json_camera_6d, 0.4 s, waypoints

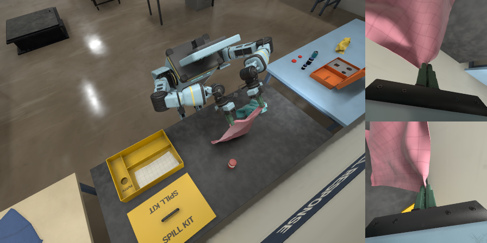R 277 9 923, 46 85 27, 42 6 -91, 3. L 473 -100 974, 49 84 25, 64 -54 54, 3. Base. Camera 1973, -6 -53 -85
{"right": {"position": [0.277, 0.009, 0.923], "rotation": [0.784, -0.526, 0.330, 0.421, 0.061, -0.905], "gripper": 0.003}, "left": {"position": [0.473, -0.100, 0.974], "rotation": [-0.587, 0.107, 0.803, 0.644, -0.539, 0.543], "gripper": 0.003}, "base": [0.000, 0.000, 0.000]}

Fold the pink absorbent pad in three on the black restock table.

{"right": {"position": [0.292, -0.006, 0.836], "rotation": [0.849, -0.476, 0.230, 0.261, -0.001, -0.965], "gripper": 0.003}, "left": {"position": [0.488, -0.116, 0.886], "rotation": [-0.405, 0.100, 0.909, 0.791, -0.461, 0.403], "gripper": 0.004}, "base": [0.000, 0.000, 0.000]}
